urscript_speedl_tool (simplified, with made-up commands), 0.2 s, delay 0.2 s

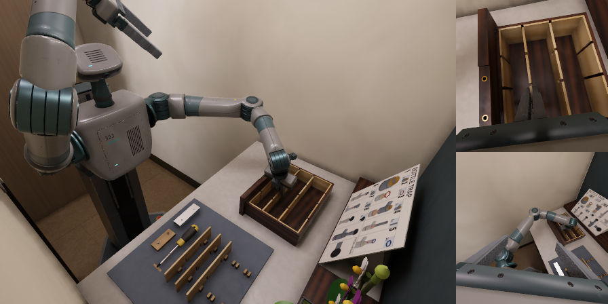R -230 172 777, 54 72 44, 41 24 -88, 128. L 267 798 762, 23 93 28, 77 0 -64, 5. Base. Camera 849, 2 60 80, 100 -3 0

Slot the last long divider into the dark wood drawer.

right: speedl(in_tool([0.000, 0.000, 0.000, 0.00, 0.00, 0.00]), a=5)
right: rq_move(0)
left: speedl(in_tool([-0.002, 0.000, -0.001, 0.00, 0.01, -0.01]), a=5)
left: rq_move(210)
set_base([0.000, 0.000, 0.00])
